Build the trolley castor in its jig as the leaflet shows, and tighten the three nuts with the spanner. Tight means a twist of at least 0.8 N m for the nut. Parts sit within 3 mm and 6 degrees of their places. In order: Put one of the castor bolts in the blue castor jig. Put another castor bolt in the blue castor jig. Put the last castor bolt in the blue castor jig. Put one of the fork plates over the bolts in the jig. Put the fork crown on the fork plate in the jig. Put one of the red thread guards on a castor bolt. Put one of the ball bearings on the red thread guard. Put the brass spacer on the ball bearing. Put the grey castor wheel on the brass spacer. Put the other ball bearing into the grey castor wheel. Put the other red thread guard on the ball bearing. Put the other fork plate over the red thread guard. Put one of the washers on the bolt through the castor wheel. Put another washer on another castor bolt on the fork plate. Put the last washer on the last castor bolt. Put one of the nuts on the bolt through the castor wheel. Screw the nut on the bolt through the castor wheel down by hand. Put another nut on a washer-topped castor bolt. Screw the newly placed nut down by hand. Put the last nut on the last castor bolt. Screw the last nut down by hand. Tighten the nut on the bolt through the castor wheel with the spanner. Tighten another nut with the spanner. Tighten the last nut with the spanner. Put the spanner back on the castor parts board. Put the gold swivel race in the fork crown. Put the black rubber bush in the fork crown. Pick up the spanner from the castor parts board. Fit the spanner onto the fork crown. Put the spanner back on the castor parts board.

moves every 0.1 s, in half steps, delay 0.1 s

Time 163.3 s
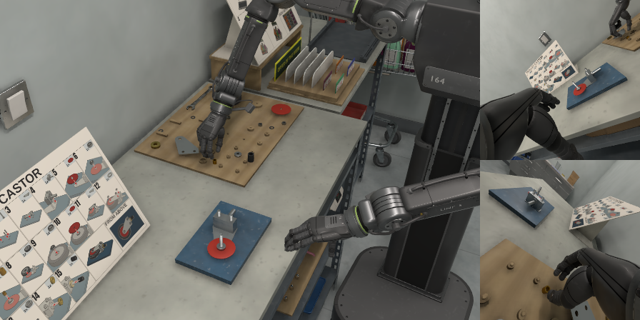C537 R480722549500600500441500419024t513521604i520557605m505558605r492534555l482533550e527617592 L537705441471596503595529490080t513510603i518411604m503410605r489410602l476412586e642646443

R508530503
R505526503
R507520502
hold
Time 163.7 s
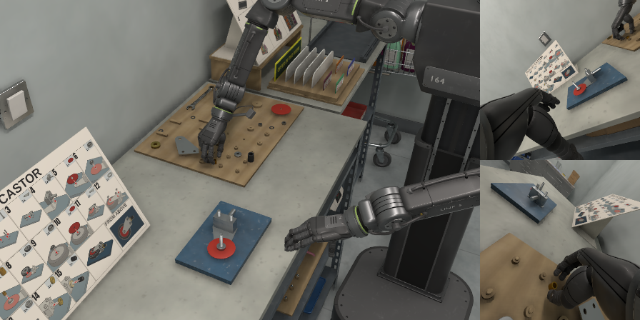C537 R480727549500600500441500419024t513521604i520557605m505558605r492534555l482533550e527622593 L537705441471596503595529490080t513510603i518411604m503410605r489410602l476412586e642646443

hold
hold
hold
Rt500505500i500495500m500495500
hold
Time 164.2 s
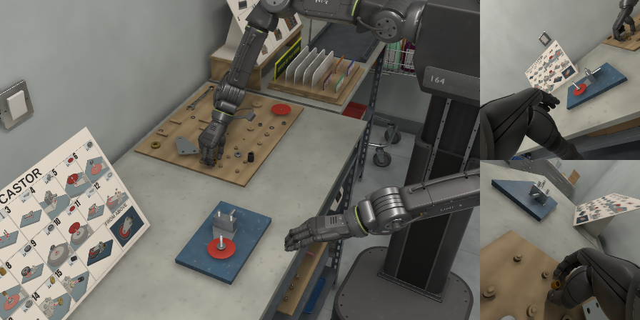C537 R480729549500600500441500419024t513521604i520557605m505558605r492534555l482533550e528624593 L537705441471596503595529490080t513510603i518411604m503410605r489410602l476412586e642646443

Rt500505500i500494500m500495500
Rt500504500i500494500m500495500
Rt500504500i500494500m500495500
Rt500504500i500494500m500495500
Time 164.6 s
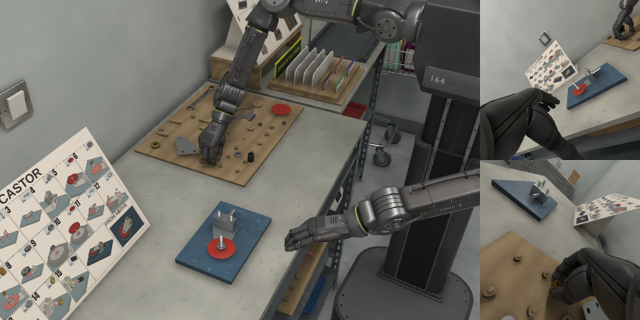C537 R480729549500600500441500419010t513527604i520549606m505551605r492534555l482533550e528624593 L537705441471596503595529490080t513510603i518411604m503410605r489410602l476412586e642646443

Rt500504500i500494500m500495500
Rt500502499i500498499m500499499
Rt500504499i499499499m500499499r500500498l500500498
Ri499500498
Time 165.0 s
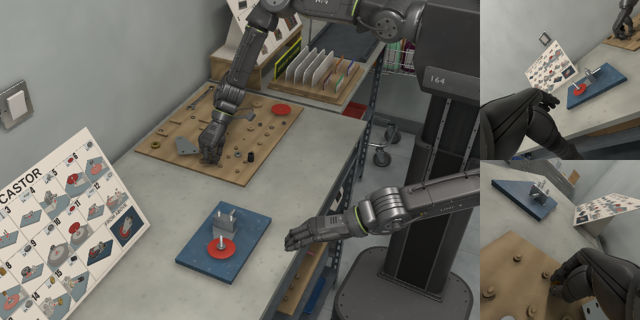C537 R480729549500600500441500419005t513528605i520544606m506549606r492534555l482533550e528624593 L537705441471596503595529490080t513510603i518411604m503410605r489410602l476412586e642646443

Rt500507499i500500499m499495499r500500498
Rr500501498l501500498
hold
hold
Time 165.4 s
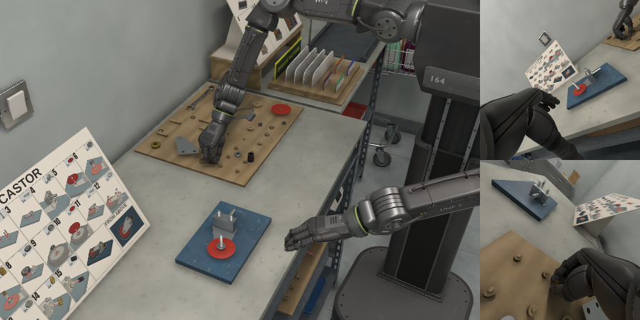C537 R480729549500600500441500419004t513530605i520544605m505548606r492534553l482533548e528624593 L537705441471596503595529490080t513510603i518411604m503410605r489410602l476412586e642646443

R504486502
R506470500
R506448492
R509434474500502500500
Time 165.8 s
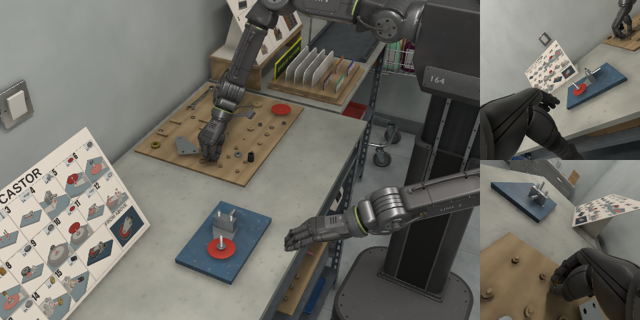C537 R480726549500600500441500419004t513530605i520544605m505549606r492534552l482533547e527622593 L537705441471596503595529490080t513510603i518411604m503410605r489410602l476412586e642646443

R514438440500506500500
R516450403
R518464375500508500500
R519472361499508499500
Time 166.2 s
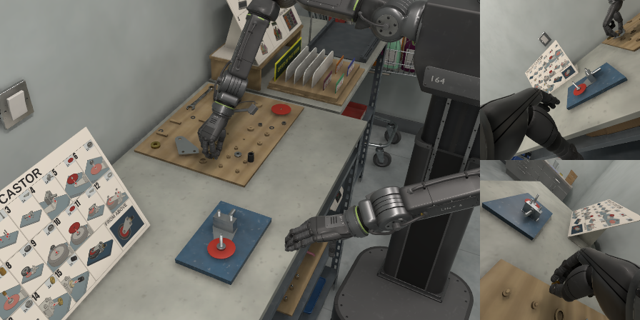C537 R482716537500600500439500421004t513530605i520544605m505549606r492534552l482533547e528616593 L537705441471596503595529490080t513510603i518411604m503410605r489410602l476412586e642646443

R516474355497508500500
R513476358499508501500
R513476358499508501500t498505498
R513474355500508500500
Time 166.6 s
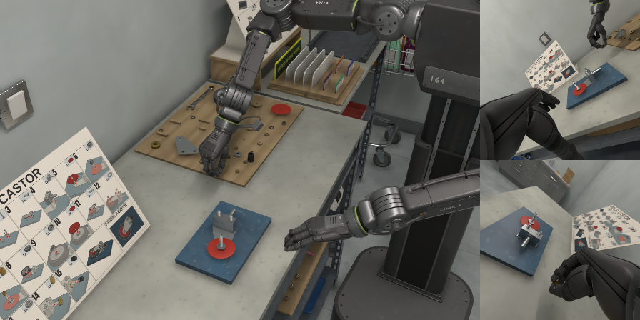C537 R484712512500600500435500424003t513530605i520544605m505549606r492534552l482533547e527631591 L537705441471596503595529490080t513510603i518411604m503410605r489410602l476412586e642646443

R516474355500508500500
R519476355499508501500
R517478357499508501500t499504499i500498500
R517480359500506503500
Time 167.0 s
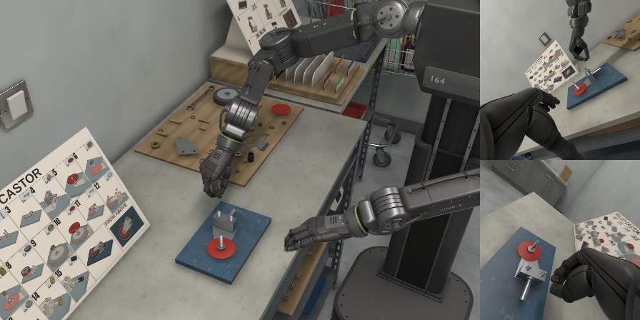C537 R486708486501600500431501428004t512530605i520544605m505549607r492534552l482533547e527653577 L537705441471596503595529490080t513510603i518411604m503410605r489410602l476412586e642646443

R515492375500506503500
R512508396500506503500
R509526431
R507536462
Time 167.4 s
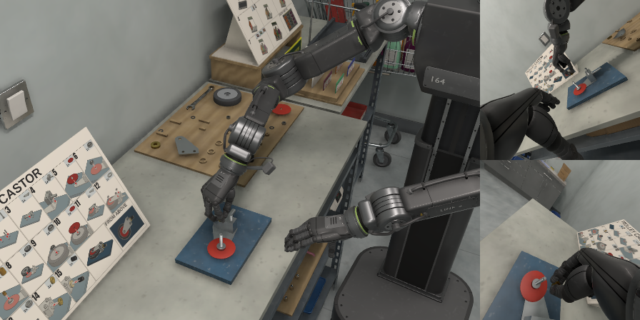C537 R488708465501600500428501430003t512529605i520542605m505548606r492534552l482533547e529662555 L537705441471596503595529490080t513510603i518411604m503410605r489410602l476412586e642646443

R502530487
hold
hold
hold
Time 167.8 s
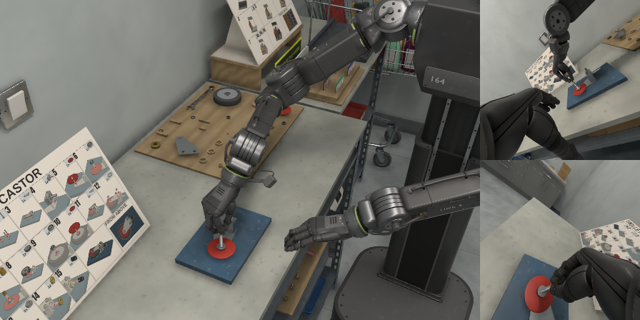C537 R489712462500600500428500431003t512529605i520542605m505548606r492534552l482533547e531665549 L537705441471596503595529489080t513510603i518411604m503410605r489410602l476412586e642646443

hold
R504498502
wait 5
R503498500
hold
R500498500
hold
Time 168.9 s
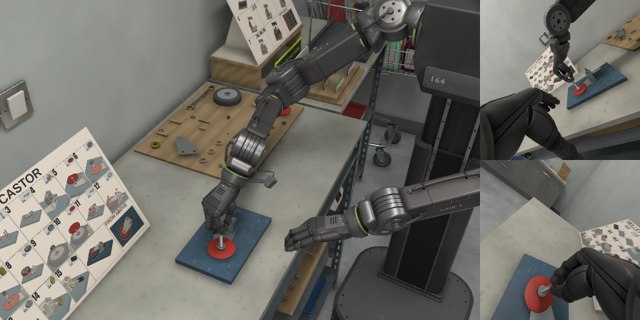C537 R489712462500600500428500431003t512529605i520542605m505548606r492534552l482533547e531665549 L537705441471596503595529490080t513510603i518411604m503410605r489410602l476412586e642646443

hold
hold
R506498500498500510500
R507498499495500515500
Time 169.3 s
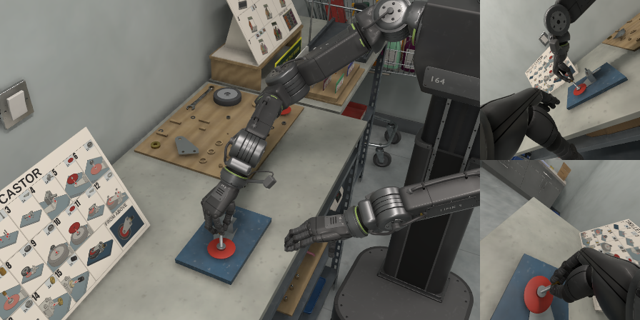C537 R488712462500600500428500431003t512529605i520542605m505548606r492534552l482533547e531665549 L537705441471596503595529490080t513510603i518411604m503410605r489410602l476412586e642646443

R506498500495500515500
hold
R503498500
hold
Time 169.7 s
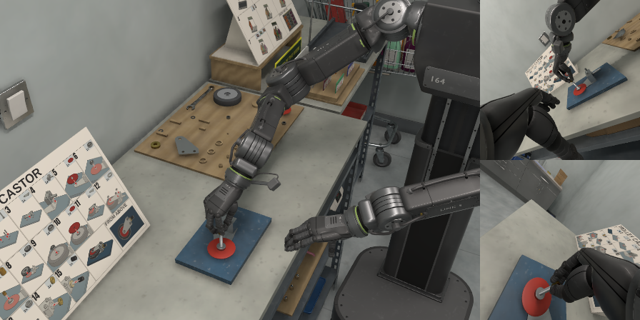C537 R488712462492600497428493431003t512529605i520542605m505548606r492534552l482533547e532666551 L537705441471596503595529490080t513510603i518411604m503410605r489410602l476412586e642646443

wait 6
R504500502
R504502502
R503504503
R503506503
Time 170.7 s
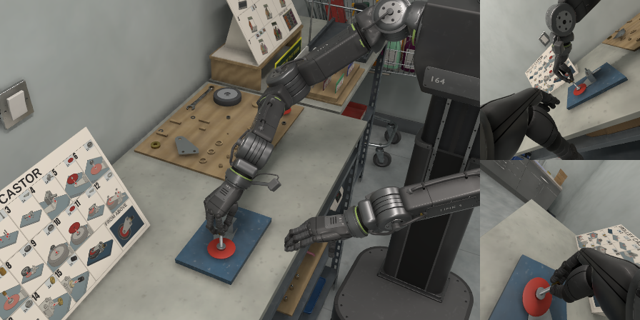C537 R489713461492600497428493431003t512529605i520542605m505548606r492534552l482533547e532666551 L537705441471596503595529490080t513510603i518411604m503410605r489410602l476412586e642646443

R504510502
R504514502
R503520500
R503526500
